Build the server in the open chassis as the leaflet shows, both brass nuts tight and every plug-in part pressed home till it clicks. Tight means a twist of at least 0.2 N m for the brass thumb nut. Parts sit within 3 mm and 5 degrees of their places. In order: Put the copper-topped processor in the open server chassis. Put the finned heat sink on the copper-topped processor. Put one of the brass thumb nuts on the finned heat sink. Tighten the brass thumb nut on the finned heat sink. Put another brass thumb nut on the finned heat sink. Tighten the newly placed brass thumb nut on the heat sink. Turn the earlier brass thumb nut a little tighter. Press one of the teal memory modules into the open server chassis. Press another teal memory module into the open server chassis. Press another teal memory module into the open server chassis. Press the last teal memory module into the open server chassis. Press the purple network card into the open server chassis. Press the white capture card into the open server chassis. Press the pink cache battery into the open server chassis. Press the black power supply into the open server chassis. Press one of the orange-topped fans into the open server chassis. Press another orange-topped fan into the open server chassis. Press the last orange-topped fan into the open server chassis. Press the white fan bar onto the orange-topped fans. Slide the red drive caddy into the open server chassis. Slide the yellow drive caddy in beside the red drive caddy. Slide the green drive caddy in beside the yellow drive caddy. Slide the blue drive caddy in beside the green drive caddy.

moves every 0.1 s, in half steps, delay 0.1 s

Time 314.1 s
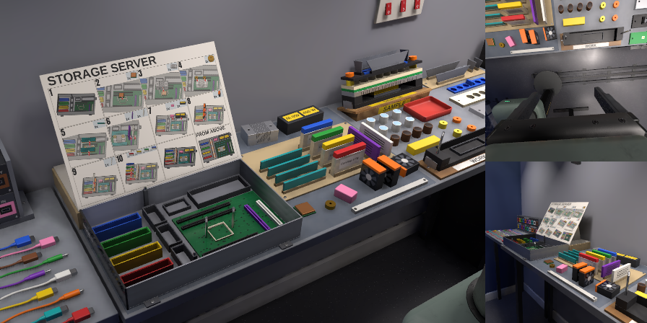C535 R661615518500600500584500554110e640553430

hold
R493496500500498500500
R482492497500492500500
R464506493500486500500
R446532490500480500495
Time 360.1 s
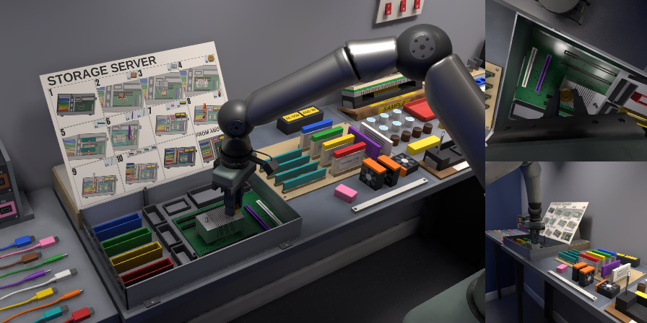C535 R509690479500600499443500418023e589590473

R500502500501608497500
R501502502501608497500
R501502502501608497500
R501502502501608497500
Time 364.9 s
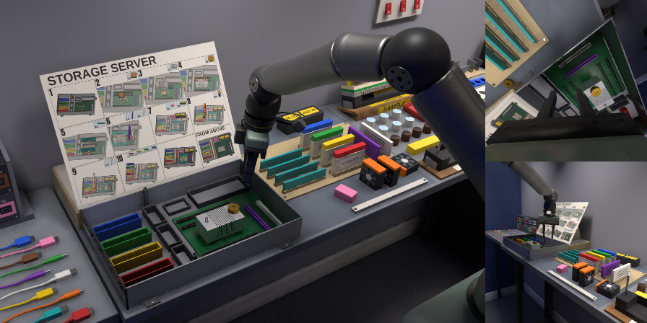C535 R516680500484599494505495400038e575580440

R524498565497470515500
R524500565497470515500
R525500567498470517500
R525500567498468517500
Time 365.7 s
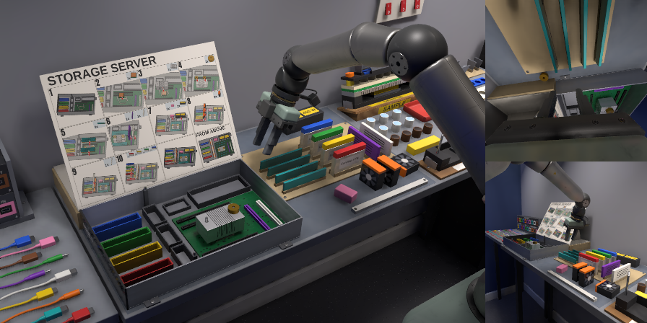C535 R524682530467592480550499413038e585589469

R451558543
R455552531
R469542518
R483534510
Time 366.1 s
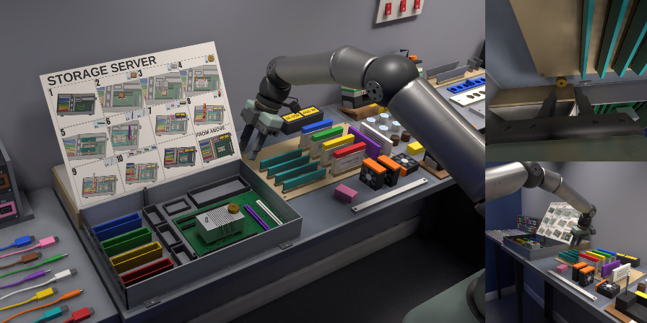C535 R515694539466591478554499416038e580608480

R493518504
hold
R500500500
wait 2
R500514500
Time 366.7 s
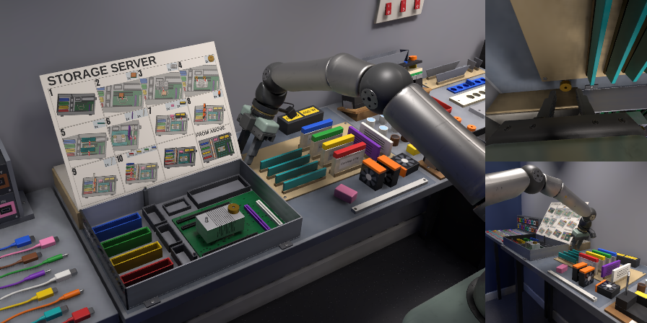C535 R513698540466591478554500416038e579613481

R500526500
R500528500
R500520500
R500510500
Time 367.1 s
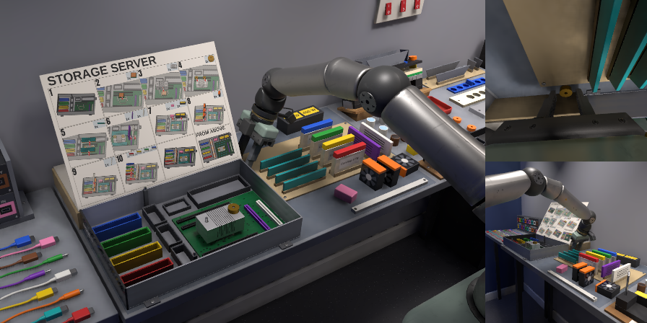C535 R513702540466591478554500416038e578615482

hold
R500500500
R500500500500500500462
hold
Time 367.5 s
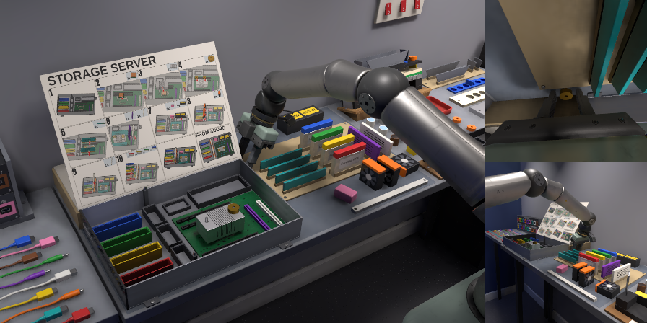C535 R513703540466591478554500416038e578615482

R500500500
hold
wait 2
R502480499
R505458497e502474487
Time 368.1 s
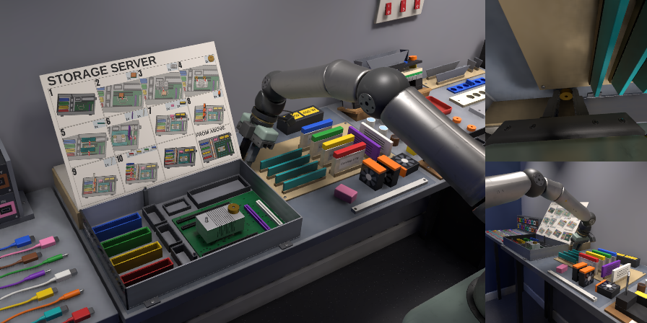C535 R513703540466591478554500416024e578615482

R517442490e507452480
R532436479e517430474
R547432466500494500500e528416468
R555440452500484500500e530418464
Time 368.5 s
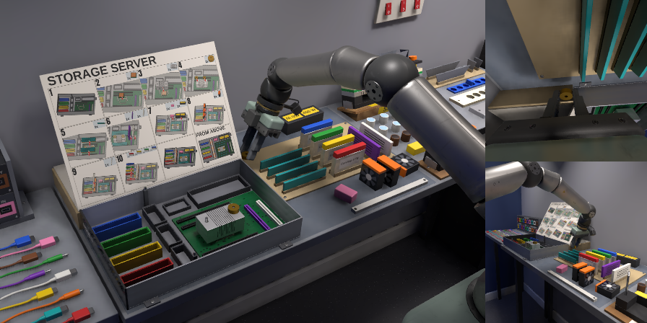C535 R517692538466591478553500415024e581605478

R533458441500462500500
R506476434499440498500
R486490436499430498500
R479496443499428498500
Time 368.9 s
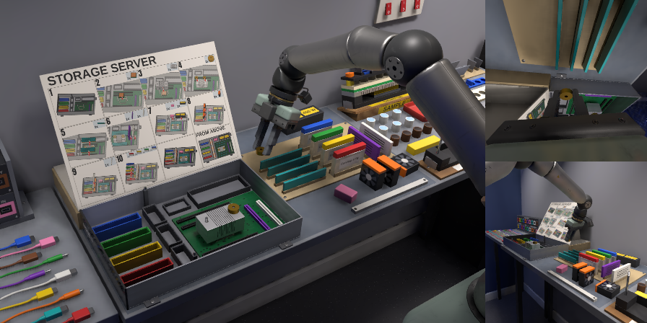C535 R524682525473591470575501433024e584593472

R476500447499428498500
R475502445498428501500
R476500447498430501500
R477502449500430500500
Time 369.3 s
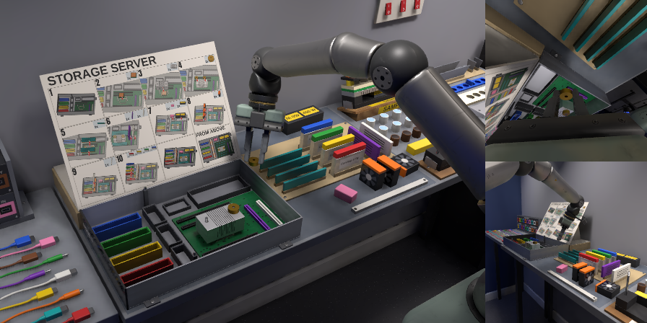C535 R519681513493591460599500483024e579598471

R476502451500430500500
R476500451500430500500
R476500451500428500500
R476500451500428500500
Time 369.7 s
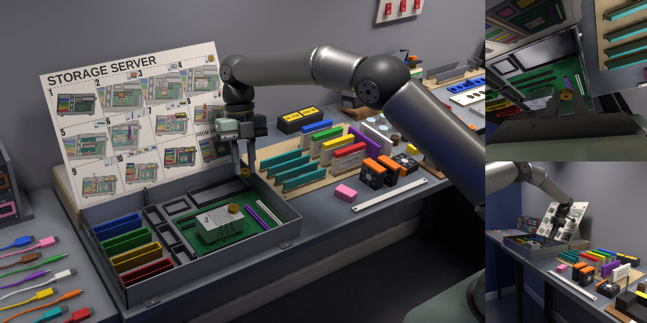C535 R514682501515591462593500538024e571603467

R475500452500430500500
R474500455502430499500
R474500455502430499500
R474498455500430500500
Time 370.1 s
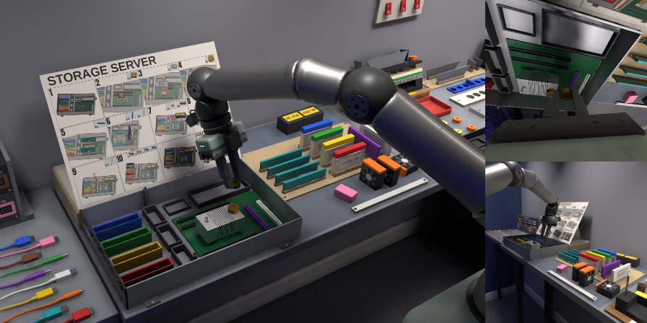C535 R508682491533591476559500581024e564606459

R472500456500430500500
R470500457500430500500
R470500457500430500500
R470500457500432500500
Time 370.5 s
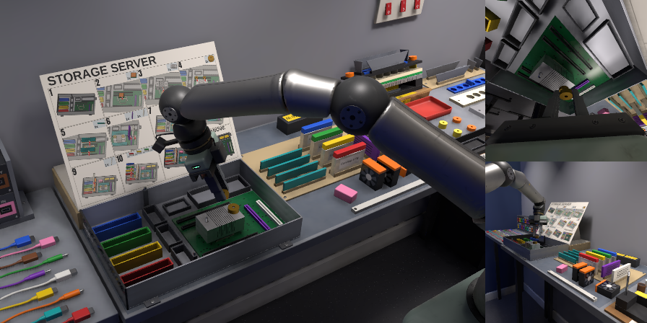C535 R502682481541591497508500600024e559605449

R471500459500438500500
R475500466500446500500
R482512478500464500500
R491522489500482500500
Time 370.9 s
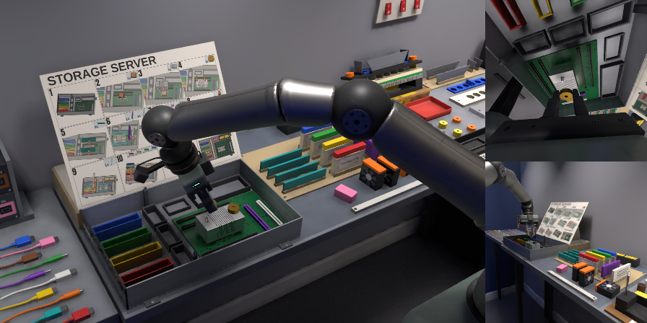C535 R496682472538591516460500592024e558602440

R495516496498492501500
R499506498
hold
hold
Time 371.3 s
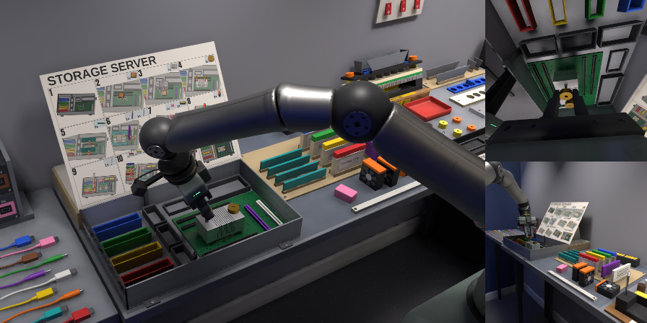C535 R495685470536591519452500588024e557602439

hold
R500506500
R500512500
R500514500
R500514500
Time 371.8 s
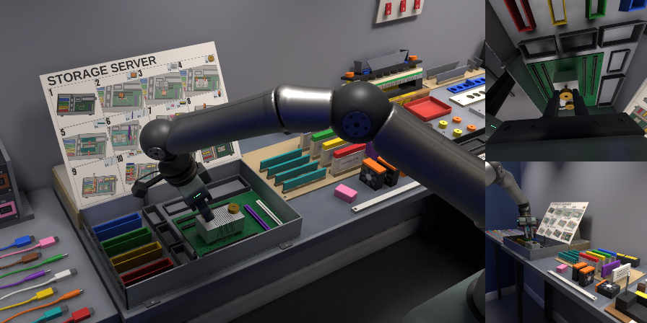C535 R495686470536591519452500588024e557603439

R500516500
R500514500
hold
hold
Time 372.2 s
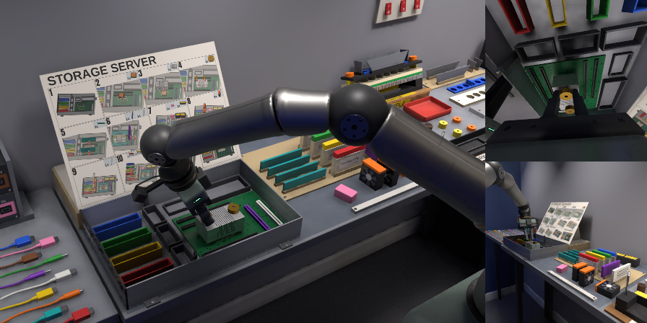C535 R494689470535591519452500588024e556604439

R500500500
hold
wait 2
R500502500500500500510
R500504500500500500509
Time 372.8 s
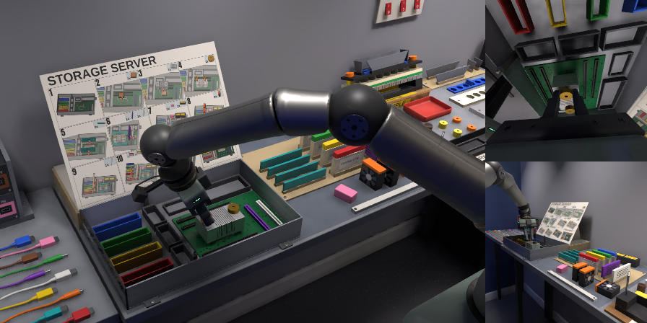C535 R494689470536591519452500588027e556604439

R503506501
hold
R500500500499500503500
R497500499494500510500
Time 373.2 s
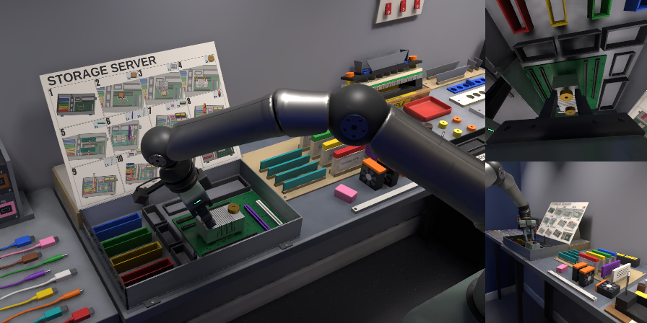C535 R495690471535592519452500588033e556604439

R500502500490500519500
R500502500486500524500
R500502500484500528500
R500502500484500528500
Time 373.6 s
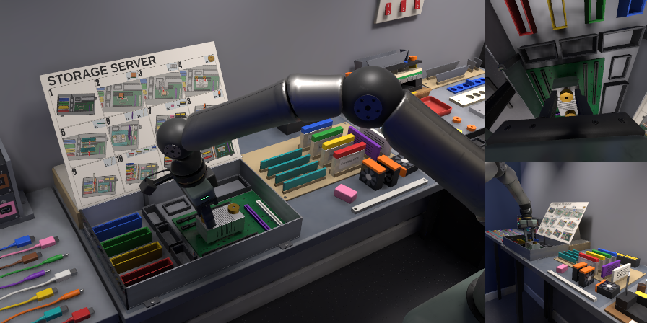C535 R495690470521597511452500588033e561597443

R500500500486500527500
R499500498488500523500
R500500500489486518500
R500500500493450508500
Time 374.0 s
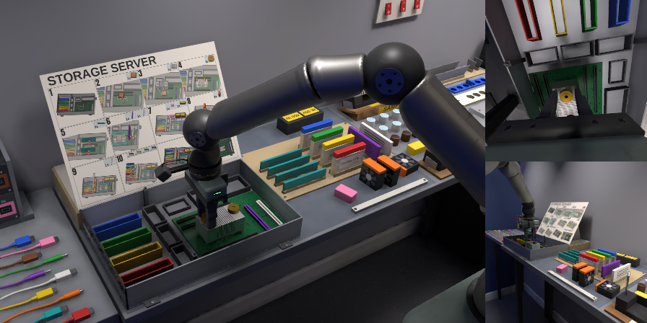C535 R495690470502600501451500587033e569589448

R498500501498422501500
R500502500500412500500
R500500500500410500500
R500500500500410500500
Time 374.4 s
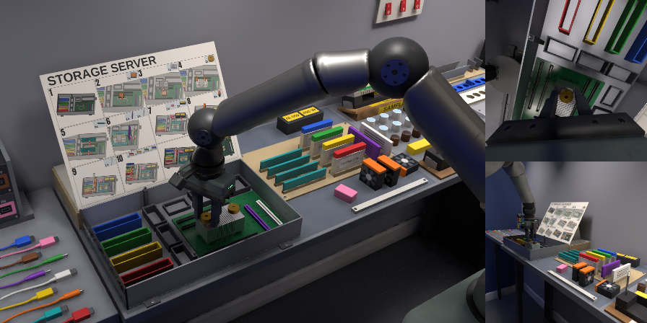C535 R495690470500600500411500545033e573589454

R500500500500410500500
R500500500500410500500
R500500500500410500500
R500502500500410500500
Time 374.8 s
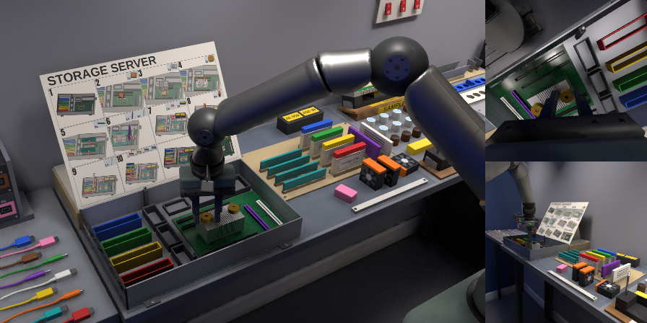C535 R494690470500600500403500477033e575591459

R500500500500424500500
R500500500500460500500
R500500500
hold
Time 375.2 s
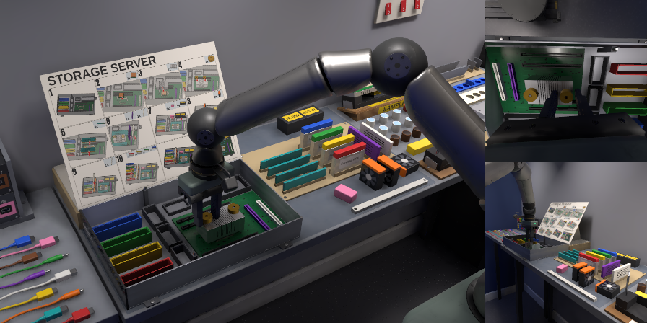C535 R494690470500600500422500437033e576593464

hold
R500500500500500500480
hold
hold
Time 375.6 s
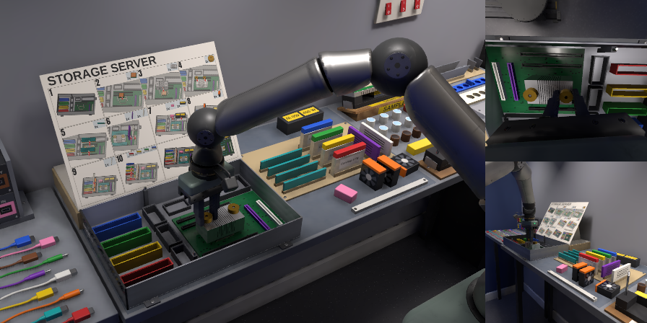C535 R494690470500600500422500437025e576593464

hold
R501500502500518500500
R501500502500560500500
R500500500500594500500
R500500500500608500500
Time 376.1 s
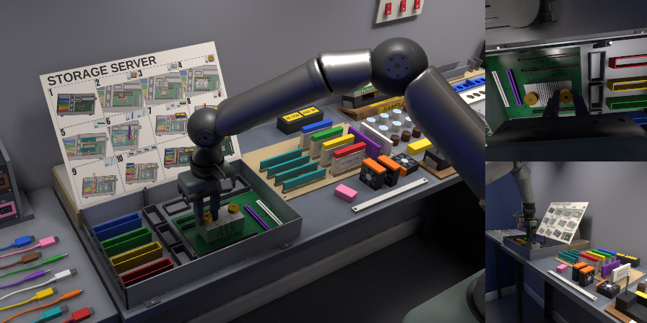C535 R494690470500600500411500455025e575592462

R501500502500608500500
R501500502500606500500
R501500502500608500500
R503500501500608500500
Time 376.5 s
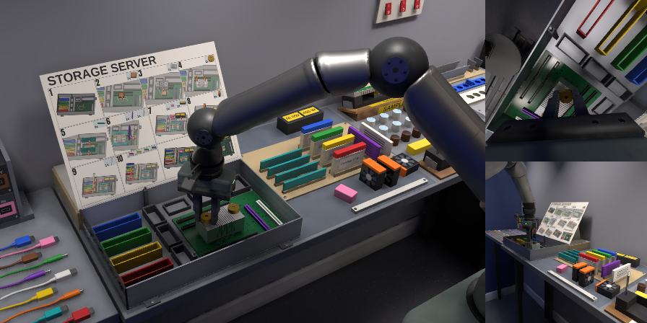C535 R494690470500600500406500535025e573590456

R503500501500608500500
R503500501500608500500
R503500501499608498500
R503502501499608498500
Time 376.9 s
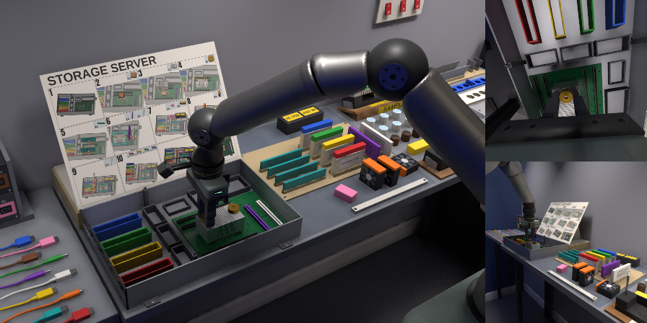C535 R494690470499600500464500593025e571588449

R503502501499606498500
R503502501499606498500
R503502501499608498500
R502502499499608498500
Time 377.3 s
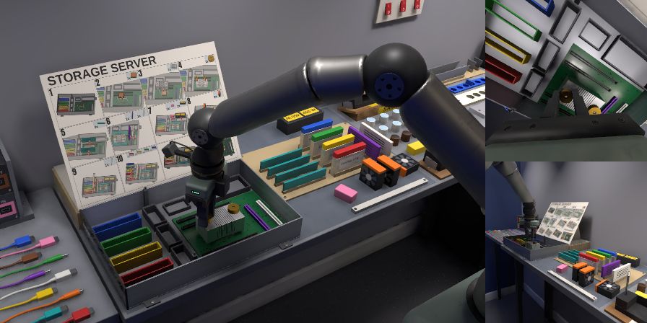C535 R494690470499600500544500590025e568587442

R502502499499608498500
R502502499499608498500
R502502499500606500500
R502502499500606500500
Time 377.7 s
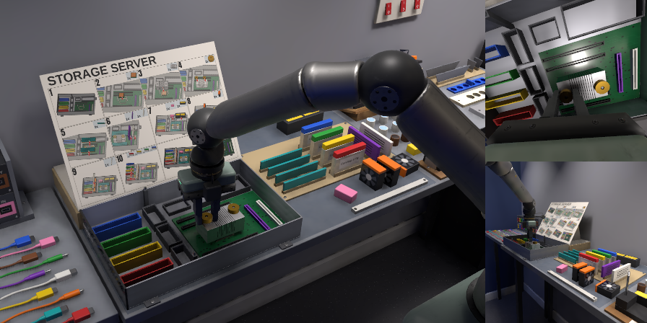C535 R494690470500600500596500527025e566588436

R502502499500608500500
R502502499500608500500
R502502499500606500500
R502502499500606500500e484512465
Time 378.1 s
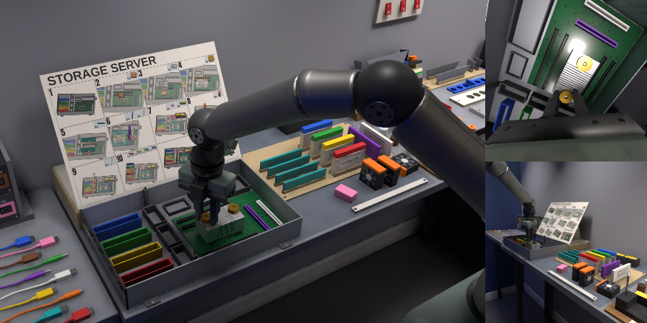C535 R494690470500600500585500448025e563589429

R500502500500590500500
R500502500500548500500
hold
hold
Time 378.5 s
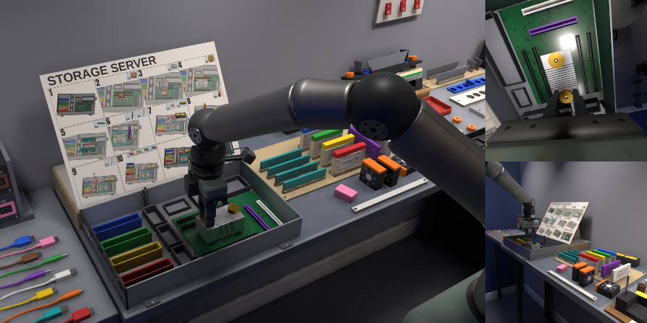C535 R494690470500600500539500408025e561591424

R500502500500500500510
R500502500500500500508
R500500500500496500500
R500498500500464500500
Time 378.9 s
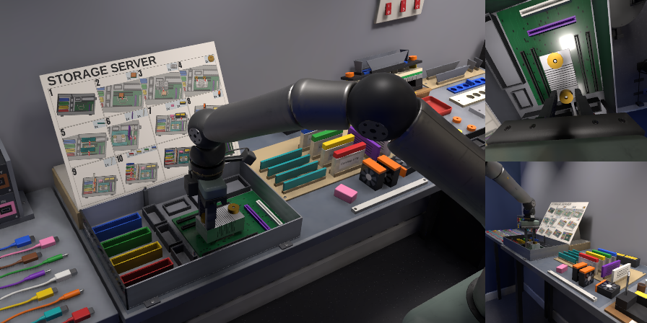C535 R494691470500600500538500408033e561591424

R500500500500424500500
R500500500500404500500
R500498500500400500500
R500498500500398500500
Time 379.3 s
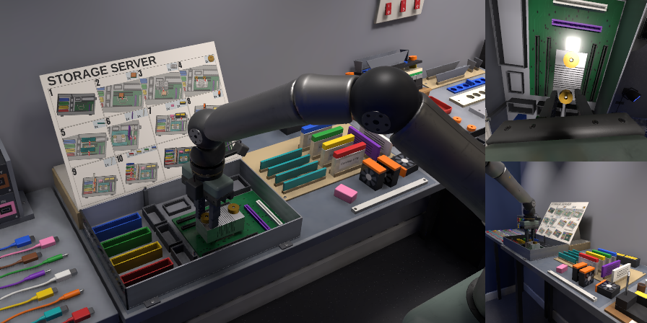C535 R494691470500600500577500436033e562590428

R500500500500398500500
R500500500500400500500
R500500500500400500500
R500500500500398500500
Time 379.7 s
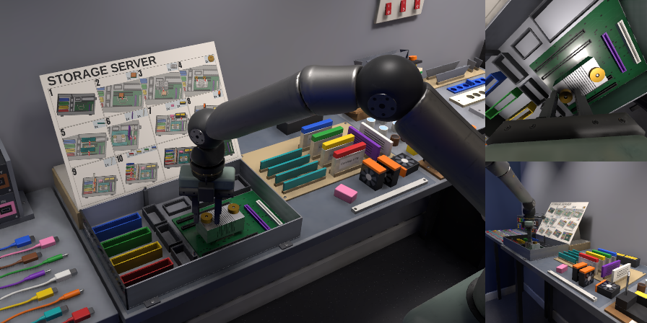C535 R494691470500600500600500509033e565588434

R500500500500398500500
R500500500500400500500
R500500500500400500500
R500500500500398500500
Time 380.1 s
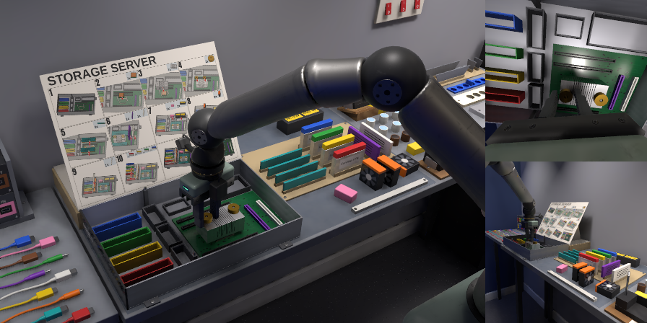C535 R494691470500600500564500577033e568587441

R500500500500398500500
R500500500500400500500
R500500500500400500500
R500500500500400500500
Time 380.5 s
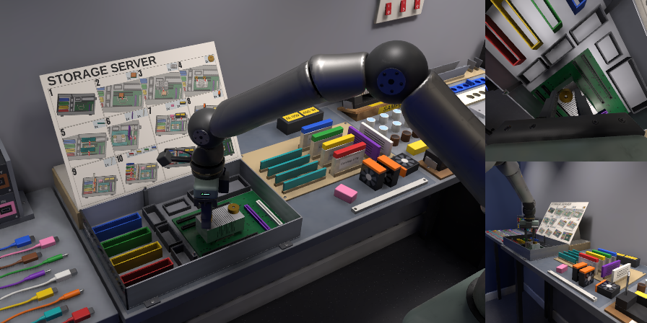C535 R494690470500600500490500600033e570588447

R500500500500400500500
R500500500500398500500
R500500500500398500500
R500500500500400500500e508506521
